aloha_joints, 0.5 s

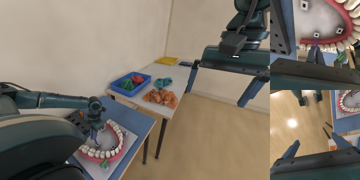R joints 125 11 -95 80 -56 98 -110, 417 6 493, 0 0 -100, 0 100 0, 110. L joints 65 93 -95 115 85 -77 -157, 248 445 127, -26 -1 -96, 1 -100 0, 7. Torso joints 436. Base. Camera 103 52 647, 70 49 -52, 58 -82 0
[1.141, 1.619, -1.653, 2.001, 1.480, -1.342, -2.742, 0.07, 2.190, 0.187, -1.651, 1.399, -0.976, 1.711, -1.912, 1.00, 0.436, 0.000, 0.000, 0.000]

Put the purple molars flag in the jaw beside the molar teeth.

[1.131, 1.599, -1.659, 1.979, 1.477, -1.326, -2.740, 0.06, 2.189, 0.187, -1.651, 1.398, -0.977, 1.711, -1.913, 1.00, 0.436, 0.000, 0.000, 0.000]
